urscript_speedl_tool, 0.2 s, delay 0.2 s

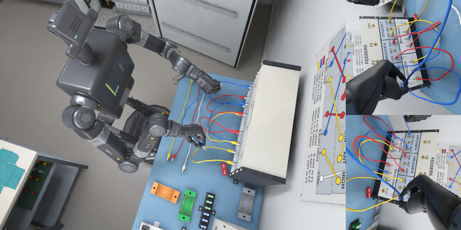R 17 913 188, 45 63 -63, 82 -2 57, 1, tips 12 35 124, 16 58 125, 6 45 63, -10 43 56, -22 42 51. L 112 957 486, 73 63 25, -34 1 94, 2, tips 13 -34 124, 16 -58 125, 7 -44 63, -10 -43 56, -22 -42 51. Base. Camera 1150, -11 93 34, 99 12 0

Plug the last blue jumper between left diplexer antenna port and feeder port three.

speedl(in_tool([-0.079, 0.142, -0.046, -0.52, 0.01, -0.47]), a=5) # right
rq_move(255) # right
set_thumb([0.000, 0.000, 0.000]) # right
set_index([0.000, 0.000, 0.000]) # right
set_middle([0.000, 0.000, 0.000]) # right
set_ring([0.000, 0.000, 0.000]) # right
set_little([0.000, 0.000, 0.000]) # right
speedl(in_tool([-0.073, -0.055, 0.035, 0.55, 0.04, 0.48]), a=5) # left
rq_move(255) # left
set_thumb([0.000, 0.000, 0.000]) # left
set_index([0.000, 0.000, 0.000]) # left
set_middle([0.000, 0.000, 0.000]) # left
set_ring([0.000, 0.000, 0.000]) # left
set_little([0.000, 0.000, 0.000]) # left
set_base([0.000, 0.000, 0.00])
